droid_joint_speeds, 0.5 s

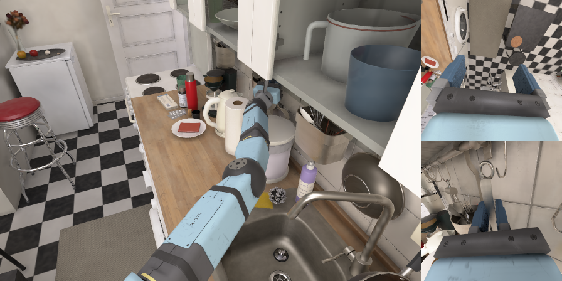R joints 97 56 -116 29 -21 -32 -55, 734 -971 392, 57 -78 25, -82 -57 5, 17. L joints 152 2 -122 66 -25 99 -130, 512 -15 644, 0 0 -100, 0 100 0, 94. Torso joints 363. Camera -119 -410 846, 77 -25 -59, -34 -94 -4

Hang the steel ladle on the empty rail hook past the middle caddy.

[0.00, -0.04, 0.04, -0.17, 0.26, 0.22, -0.24, 1.00, 0.00, 0.00, 0.00, 0.00, 0.00, 0.00, 0.00, 0.00, 0.000]
